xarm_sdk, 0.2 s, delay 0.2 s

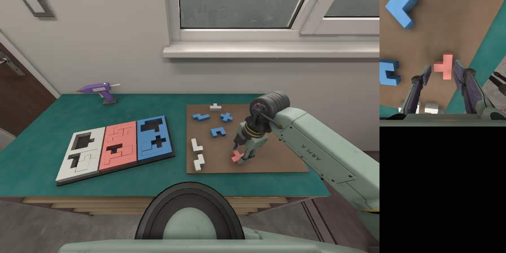R 484 -204 51, 0 1 -100, -94 -34 0, 51. Base. Head 0 50. Camera 233 0 517, 64 0 -77, 0 -100 0
arm.set_servo_cartesian([484.0, -204.0, 51.3, -179.9, 0.3, -70.3])
arm.set_gripper_position(363)
base.move(0.0, 0.0, 0.0)
head.move(0.0, 50.1)

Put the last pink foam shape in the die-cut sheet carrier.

arm.set_servo_cartesian([484.2, -204.2, 39.2, -179.8, 0.3, -70.3])
base.move(0.0, 0.2, 0.0)
head.move(0.2, 50.0)
